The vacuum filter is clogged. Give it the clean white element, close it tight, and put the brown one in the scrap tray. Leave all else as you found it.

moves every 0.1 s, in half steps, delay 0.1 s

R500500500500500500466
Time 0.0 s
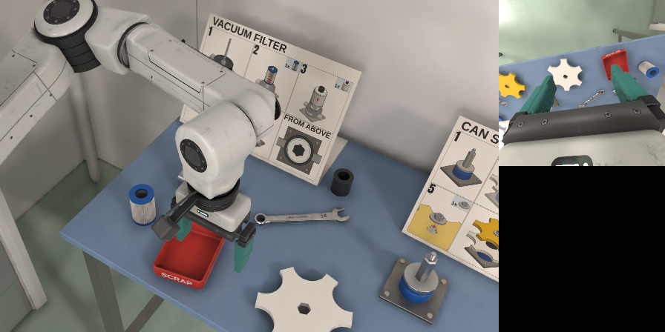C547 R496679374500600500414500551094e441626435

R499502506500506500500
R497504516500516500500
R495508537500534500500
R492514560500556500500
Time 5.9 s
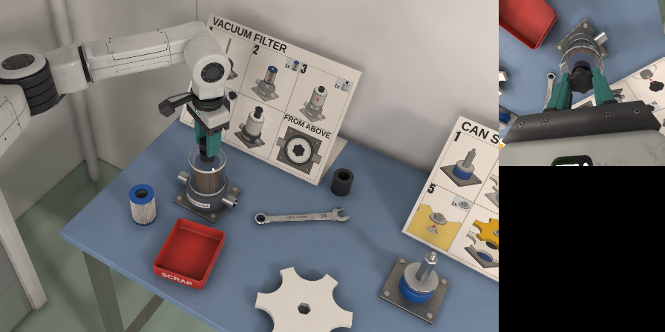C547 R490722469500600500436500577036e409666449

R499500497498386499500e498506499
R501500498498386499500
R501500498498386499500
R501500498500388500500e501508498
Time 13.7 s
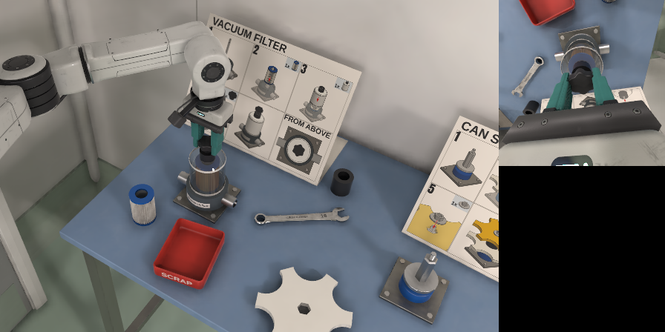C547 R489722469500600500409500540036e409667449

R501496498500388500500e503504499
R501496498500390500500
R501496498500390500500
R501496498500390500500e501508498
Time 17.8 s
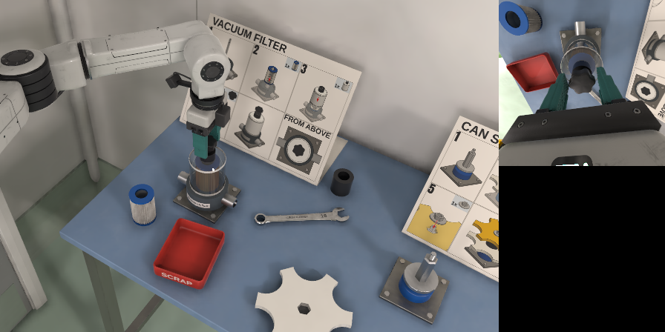C547 R489721469500600500549500587050e409664449

R500498500500610500500
R500498500500608500500e502492501
R499500497500608500500
R500498500500610500500
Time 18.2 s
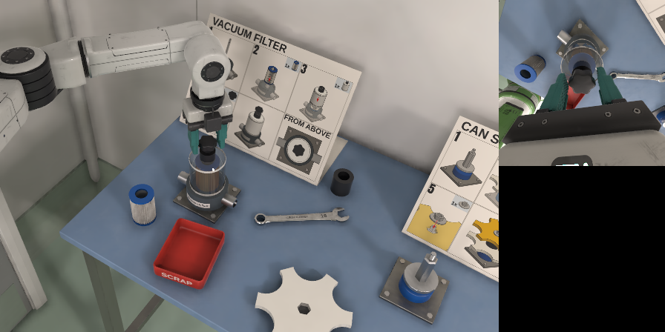C547 R489721469500600500597500526050e409662449

R500498500500604500460e502494501
R500498500500574500460
R501500498501542498460
R500500500500518500500
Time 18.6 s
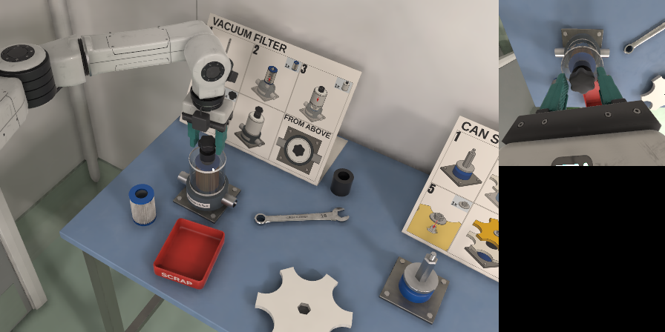C547 R489721469500600500593500464046e409661449

R498500499500506500460
R498498499500500500490
R498498499500498500490
R498498499500498500490
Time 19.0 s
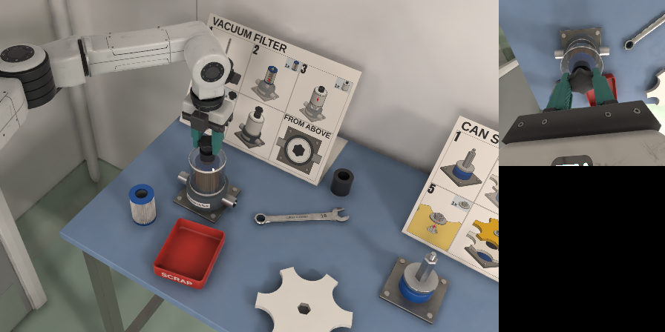C547 R490721469500600500591500459036e409661449

hold
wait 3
R498498499500456500500
R498498499500410500500e500502500
R498498499500390500500
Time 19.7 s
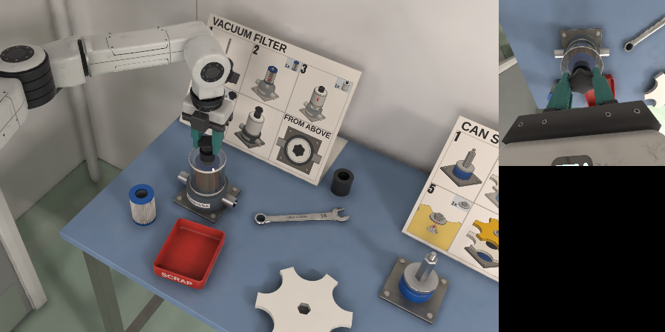C547 R490721469500600500595500470036e409662449

R498498499500388500500e500502500
R498498499500388500500
R498498499500388500500e500502500
R498498499500388500500
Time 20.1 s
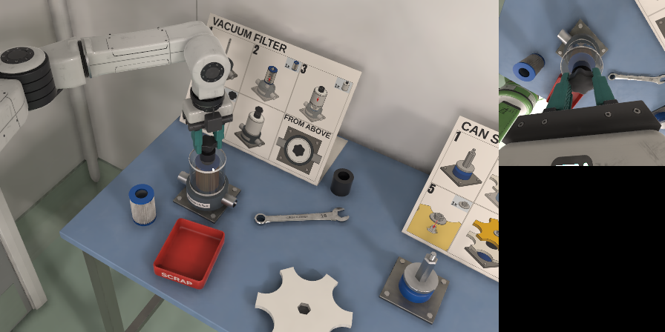C547 R490721469500600500588500547036e409663449

R498498499500388500500
R498498499500388500500e500504500
R498498499500388500500
R498498499500388500500
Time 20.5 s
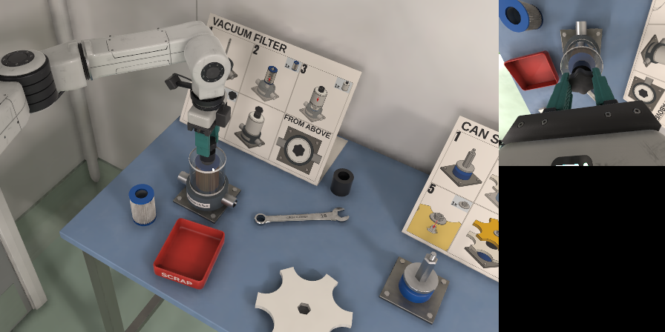C547 R490721469500600500527500596036e409664449

R498498499500388500500e498504499
R498498499500388500500
R498498499500388500500
R498498499500388500500e498504499
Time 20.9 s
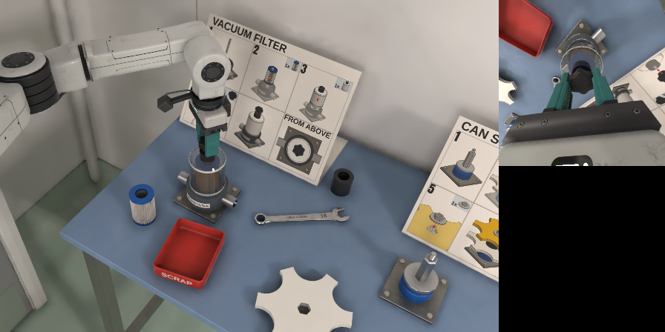C547 R490721469500600500448500586036e409665449

R498498499500388500500
R498498499500390500500
R498498499500390500500e496508498
R498498499500388500500
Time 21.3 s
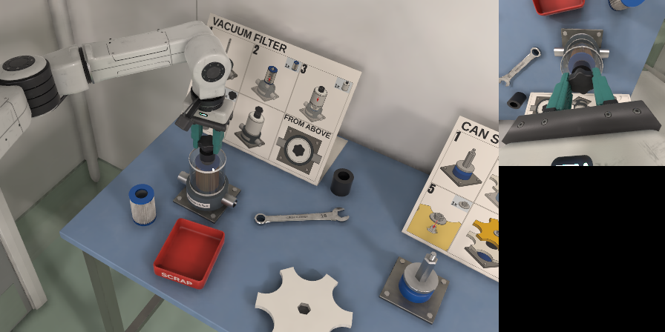C547 R489721469500600500402500522036e410667449

R498498499501388498500
R498498499501388498500e498508499
R498498499501388498500
R498498499501388498500
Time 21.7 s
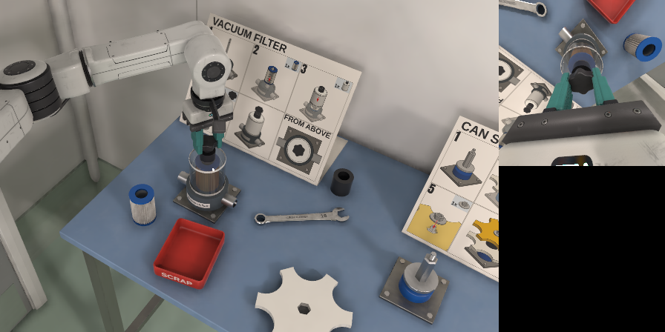C547 R489721469500600500417500445036e410669448

R498498499501388498500e500508500
R498498499500390500500
R498498499500396500514
R498498499500430500500
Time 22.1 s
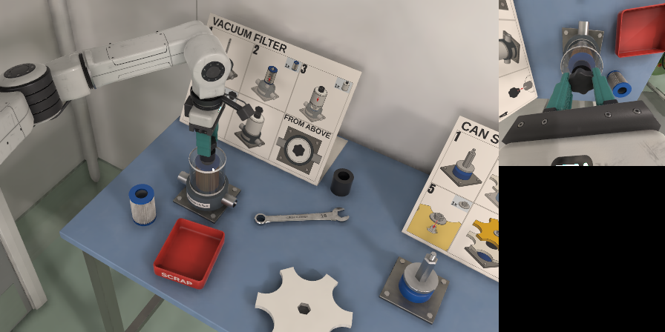C547 R489721469500600500482500402036e410671448

R498498499500468500500
hold
hold
hold
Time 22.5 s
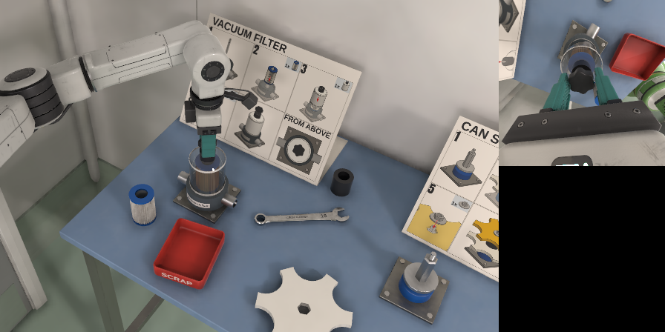C547 R489721469500600500515500401047e410672448

hold
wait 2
R500500500500544500500e497486503
R500500500502588501500
R500498500500608500500
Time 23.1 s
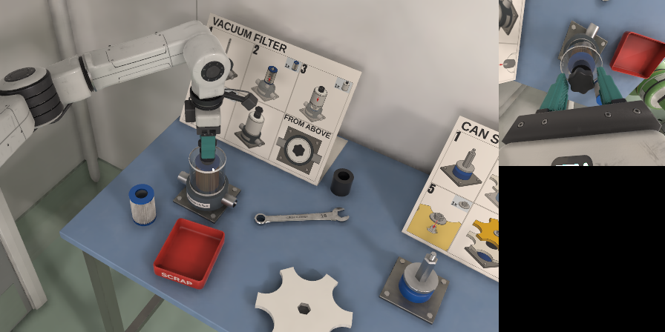C547 R489721469500600500503500400050e410671448

R501498498500608500500
R500498500500608500500e497486503
R500500500500608500500
R500500500500608500500
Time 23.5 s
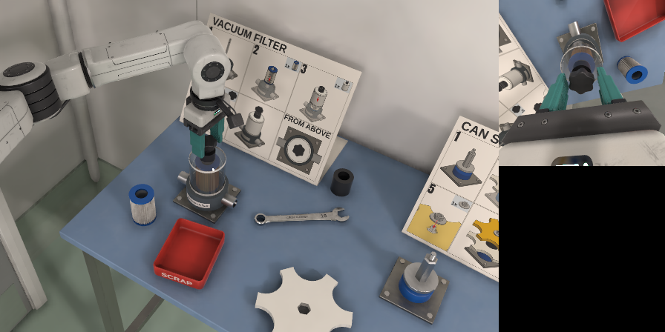C547 R489721469500600500432500427050e410669448

R501500498500610500500e499490502
R500498500500610500500
R500498500500608500500
R500500500500608500500e499490502
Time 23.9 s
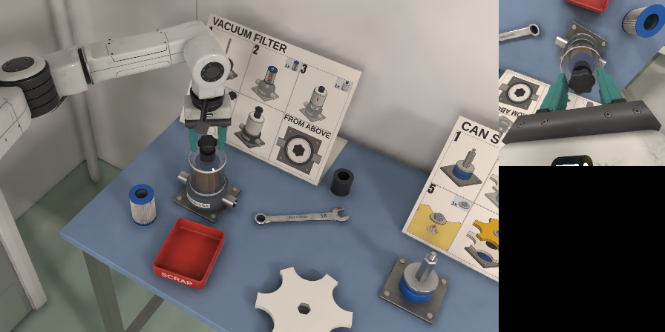C547 R489721469500600500400500498050e409667449

R500500500500608500500
R500498500500608500500
R501498498500608500500e502492501
R501498498502610501500
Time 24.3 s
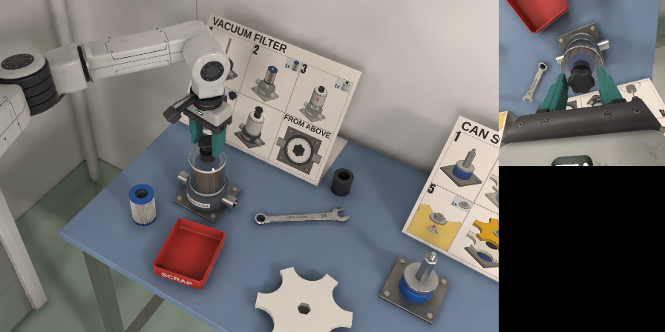C547 R489721469501600500428500570050e409666449

R498500499502610501500
R500500500500608500500e497492501
R500498500500608500500
R500498500500608500500
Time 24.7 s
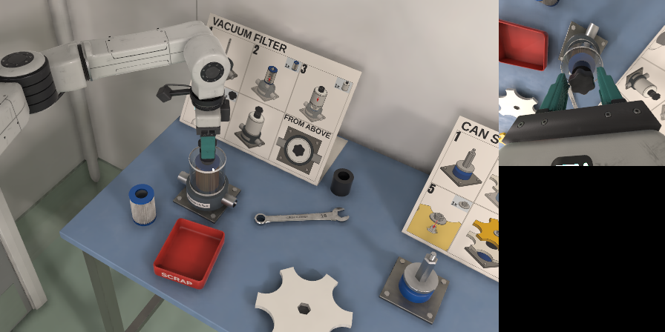C547 R489721469500600500500500600050e409664449

R499500497500608500500e497492501
R500500500500608500500
R500498500502608501500
R500500500502608501500
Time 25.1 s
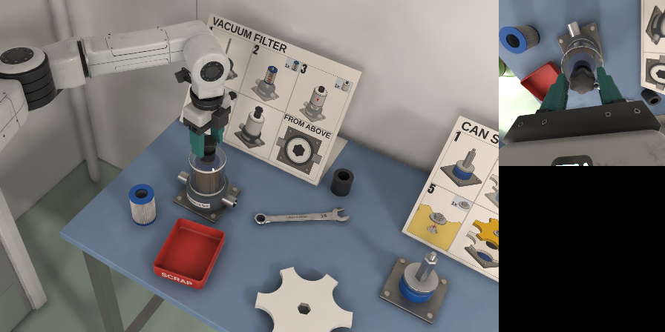C547 R489721469500600500571500571050e409662449

R500498500500610500500e502494501
R500498500500610500500
R500498500500602500460e502492501
R501500498500574500460
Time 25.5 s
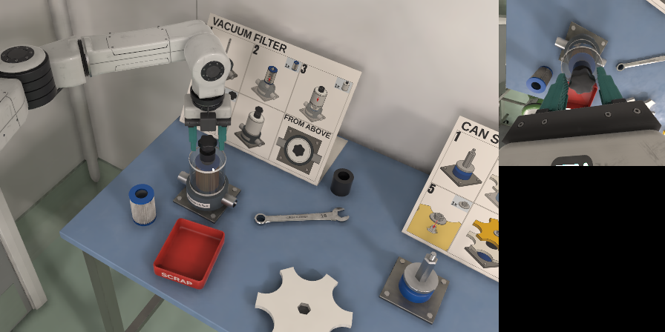C547 R489721469500600500600500498050e409662449

R500500500500542500460
R500500500500518500500
R500500500500504500460
R498498499500500500463
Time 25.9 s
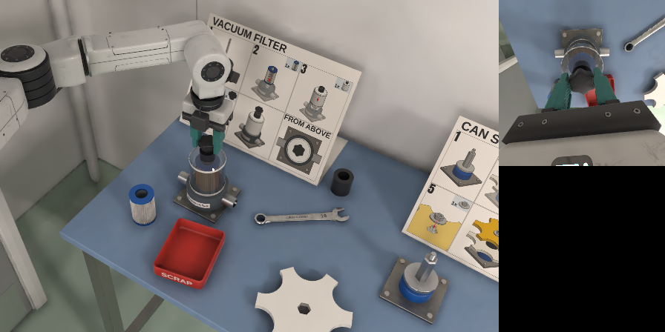C547 R490721469500600500592500462037e409661449

hold
hold
hold
R500498500500454500500
R500498500500410500500e500500500
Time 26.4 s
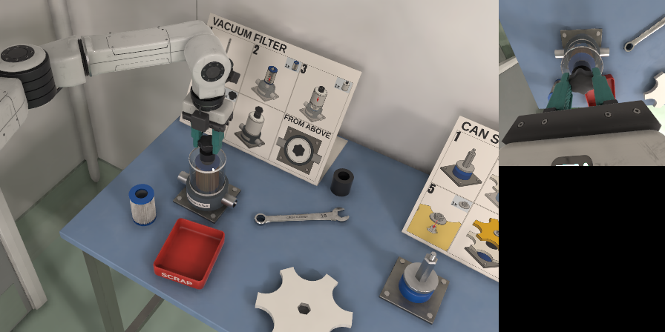C547 R490721469500600500594500465036e409661449

R500498500500392500500
R498498499500390500500
R500498500500390500500e498502499
R500498500500390500500
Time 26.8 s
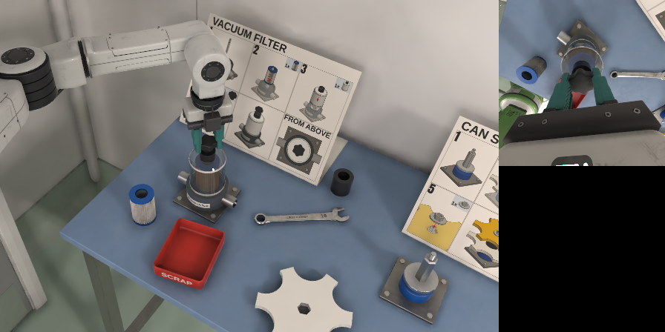C547 R489721469500600500591500541036e409663449

R500498500500390500500
R500498500500390500500e498502499
R500498500501390498500
R500498500500390500500
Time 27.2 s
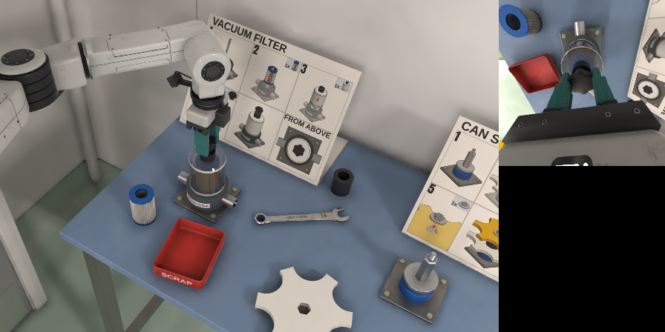C547 R489721469500600500534500594036e409663449

R500498500500390500500e500502500
R500498500500390500500
R500498500500390500500
R500498500500390500500
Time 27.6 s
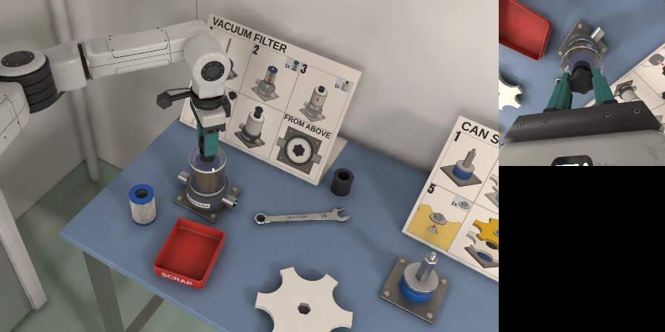C547 R489721469500600500456500590036e409664449

R500498500500390500500e498504499
R500498500500390500500
R500498500500390500500
R500498500500390500500e503506499
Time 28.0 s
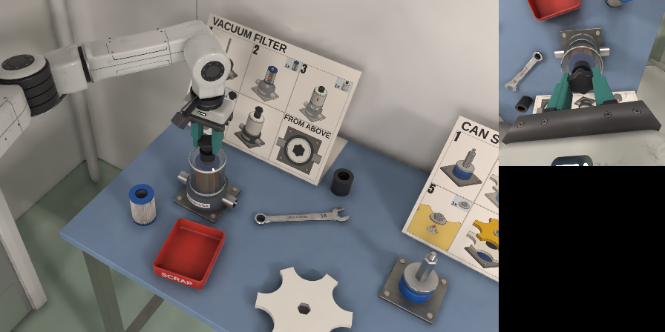C547 R489721469500600500405500530036e409666449

R500498500500390500500
R500498500500388500500
R500498500500388500500e498504499
R500498500500390500500
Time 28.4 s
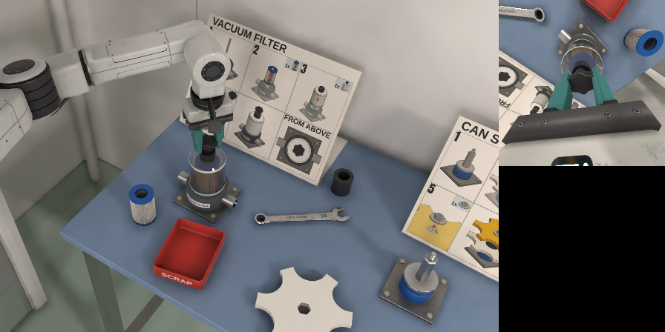C547 R490721469500600500412500452036e410668448

R500498500500390500500
R500498500500390500500
R498498499500390500500e501510498
R498498499500398500514
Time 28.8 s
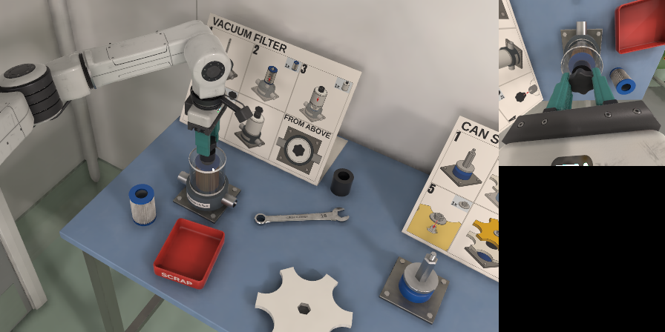C547 R490721469500600500474500404036e410670448

R498498499500432500500
R498498499500470500500
R498498499500492500500
hold
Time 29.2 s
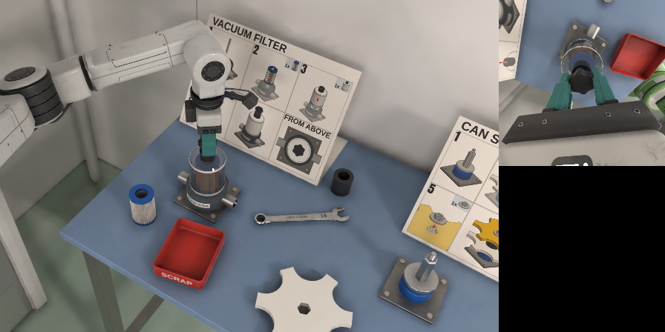C547 R489721469500600500515500401042e410672448

R500500500500500500500
hold
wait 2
R500498500500544500500e501490503
R500498500500588500500
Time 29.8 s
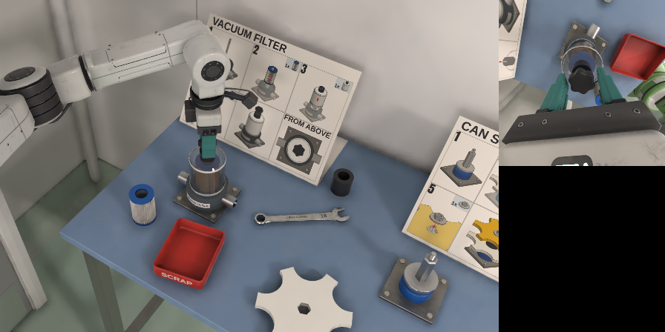C547 R489721469500600500515500401050e410672448

R500498500500608500500e498484504
R501500498500608500500
R500498500500608500500
R498500499500608500500e501488503
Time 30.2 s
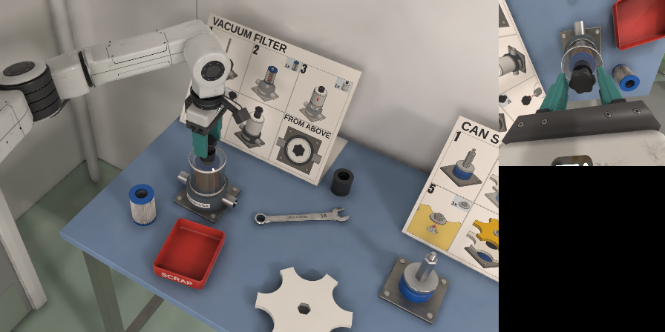C547 R490721469500600500447500415050e410669448

R500500500500608500500
R501500498500608500500
R501500498500610500500e499490502
R500498500500610500500
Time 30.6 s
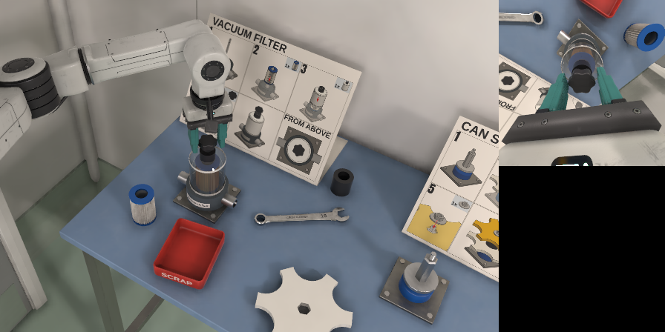C547 R489721469500600500403500477050e409667448

R499498502500608500500
R501500498500608500500e497490501
R501500498500608500500
R500498500502608501500
